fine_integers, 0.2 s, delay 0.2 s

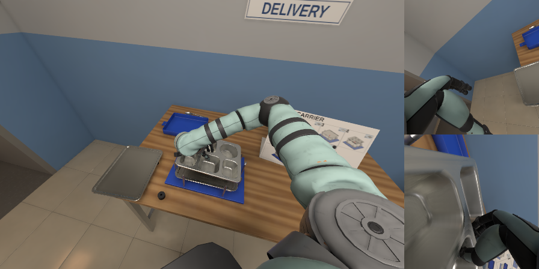R 460 -275 116, -28 -37 -89, 74 -68 4, 22, tips 13 20 104, 21 55 105, 4 54 105. L 467 312 469, 0 0 -100, -100 0 0, 81, tips 13 10 103, 18 -89 104, 3 -90 105. Base. Head -27 37. Camera 126 -40 615, 64 -36 -68, -45 -89 5
45960,-27464,11629,26128,11305,-6129,2239,1345,1966,10428,2084,5484,10500,375,5446,10474,46670,31197,46879,22211,-22190,15,8060,1270,1035,10331,1781,-8905,10425,346,-8955,10524,0,0,0,-4710,6469

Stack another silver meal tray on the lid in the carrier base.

45940,-27415,10221,26120,11338,-6095,733,1741,5216,9041,1643,3101,9399,391,4567,10123,46657,31235,46871,22212,-22194,14,8060,1270,1035,10330,1781,-8905,10425,346,-8955,10524,2,-3,-1,-4707,6469
